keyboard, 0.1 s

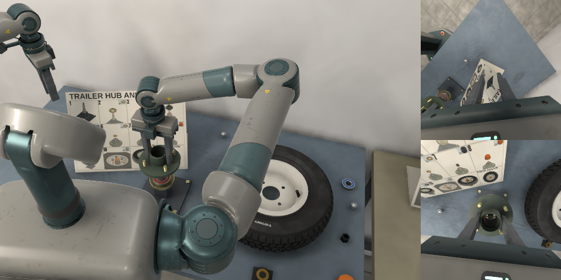R -157 884 778, 0 100 0, 96 0 -30, 58. L -513 764 946, 0 100 -1, -61 1 79, 37. Base. Camera 1086, 0 72 69, 100 -1 0

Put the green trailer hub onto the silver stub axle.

R> f9 x10
